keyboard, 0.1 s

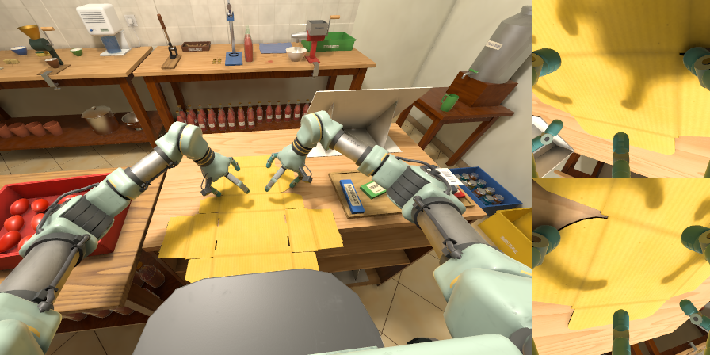R 37 524 482, -43 90 2, -90 -43 4, 111, tips 0 -64 146, 55 32 147, -55 32 147. L -113 523 458, 40 90 16, -85 43 -32, 112, tips 0 65 147, 55 -32 147, -55 -32 147. Base. Camera 1415, 0 73 68, 100 0 0

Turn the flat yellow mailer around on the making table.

R> d1 w2 z2 thumb 0 1 0 L> d1 x1
